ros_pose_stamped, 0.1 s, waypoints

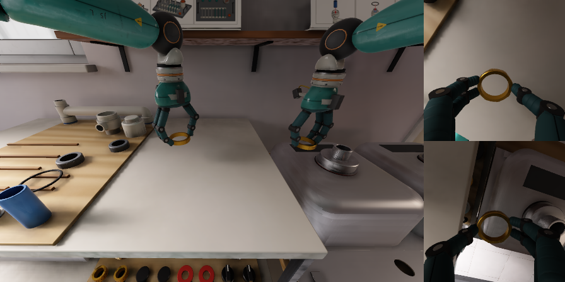R 555 -269 68, 0 -1 -100, 34 -94 1, 51, tips 0 -35 145, 12 33 146, -12 34 146. L 560 95 79, 1 -1 -100, 64 -77 1, 52, tips 0 37 145, 12 -32 146, -12 -32 146. Base. Head 0 30. Camera 198 0 268, 87 0 -50, 0 -100 0
right_pose: {position: {x: 0.5546, y: -0.2694, z: 0.0683}, orientation: {x: 0.985, y: 0.171, z: -0.002, w: 0.004}}
right_gripper: {position: 0.0511}
right_thumb: {thumb_x: 0.0000, thumb_y: -0.0350, thumb_z: 0.1452}
right_index: {index_x: 0.0115, index_y: 0.0325, index_z: 0.1465}
right_middle: {middle_x: -0.0115, middle_y: 0.0338, middle_z: 0.1465}
left_pose: {position: {x: 0.5599, y: 0.0946, z: 0.0787}, orientation: {x: 0.939, y: 0.343, z: 0.004, w: 0.004}}
left_gripper: {position: 0.0517}
left_thumb: {thumb_x: 0.0000, thumb_y: 0.0370, thumb_z: 0.1452}
left_index: {index_x: 0.0115, index_y: -0.0320, index_z: 0.1462}
left_middle: {middle_x: -0.0115, middle_y: -0.0317, middle_z: 0.1462}
base: {forward: 0.0000, left: 0.0000, turn_left: 0.000}
head: {pan: 0.000, tilt: 0.522}

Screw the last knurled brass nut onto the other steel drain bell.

right_pose: {position: {x: 0.5546, y: -0.2687, z: 0.0690}, orientation: {x: 0.985, y: 0.171, z: -0.003, w: 0.003}}
right_gripper: {position: 0.0366}
right_thumb: {thumb_x: 0.0000, thumb_y: -0.0176, thumb_z: 0.1412}
right_index: {index_x: 0.0115, index_y: 0.0189, index_z: 0.1436}
right_middle: {middle_x: -0.0115, middle_y: 0.0201, middle_z: 0.1437}
left_pose: {position: {x: 0.5596, y: 0.0951, z: 0.0793}, orientation: {x: 0.941, y: 0.339, z: 0.004, w: 0.000}}
left_gripper: {position: 0.0370}
left_thumb: {thumb_x: 0.0000, thumb_y: 0.0213, thumb_z: 0.1423}
left_index: {index_x: 0.0115, index_y: -0.0188, index_z: 0.1435}
left_middle: {middle_x: -0.0115, middle_y: -0.0180, middle_z: 0.1432}
base: {forward: -0.0008, left: -0.0698, turn_left: 0.000}
head: {pan: -0.004, tilt: 0.520}
